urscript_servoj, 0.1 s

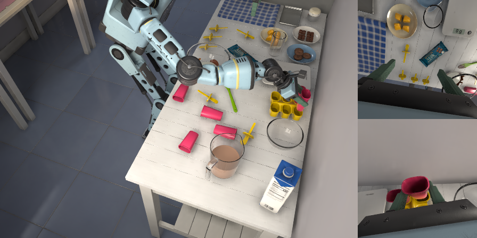R joints 88 29 -59 63 44 -44 22, 781 -246 115, 76 15 -63, 19 -98 0, 50. L joints 120 37 -85 106 96 -96 70, 476 151 226, 0 0 -100, 0 -100 0, 110. Torso joints 419. Base. Camera 614 -1196 1057, -23 56 -79, 93 36 -1
servoj([1.5295, 0.5068, -1.0237, 1.0975, 0.7751, -0.7754, 0.3830]) # right
rq_move(140) # right
servoj([2.0960, 0.6417, -1.4881, 1.8569, 1.6721, -1.6786, 1.2237]) # left
rq_move(0) # left
set_torso([0.419])
set_base([0.000, 0.000, 0.0000])

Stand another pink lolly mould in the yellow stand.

servoj([1.5284, 0.5029, -1.0225, 1.0904, 0.7749, -0.7727, 0.3844]) # right
rq_move(151) # right
